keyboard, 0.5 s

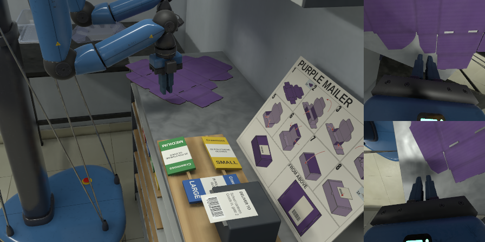R -29 571 1058, 2 100 2, 89 -3 46, 12. L -48 577 1421, 1 100 0, -85 1 -52, 12. Base. Camera 637, 2 55 84, 100 -4 0

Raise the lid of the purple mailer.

R> d63 f37 w8 k1 q15 j1 L> a24 f44 w1 q11
